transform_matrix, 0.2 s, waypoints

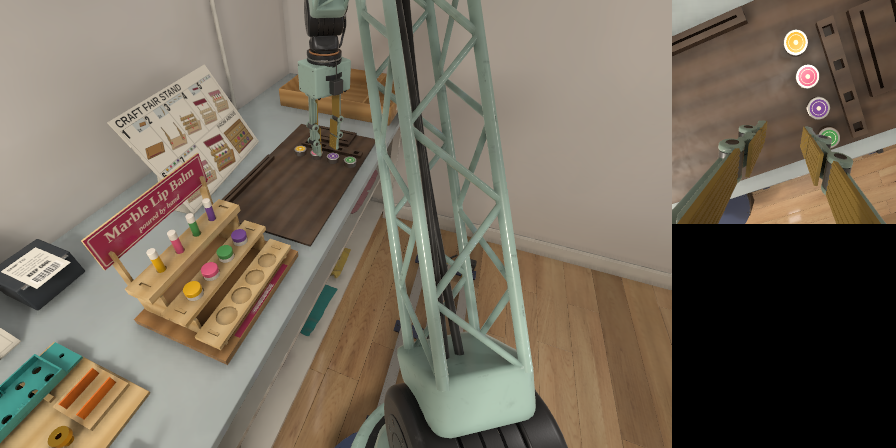R 776 -369 914, -1 2 -100, 1 -100 -2, 53. Base. Head -38 44. Camera 45 160 1443, 57 -44 -70, -61 -79 0
matrix: 1.000 0.014 -0.015 0.776 0.015 -1.000 0.020 -0.369 -0.014 -0.020 -1.000 0.914; gripper: 0.053
base: 0.000 0.000 0.000
head: -0.661 0.769

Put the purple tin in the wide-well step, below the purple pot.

matrix: 0.999 -0.041 0.001 0.796 -0.041 -0.999 -0.002 -0.411 0.001 0.002 -1.000 0.893
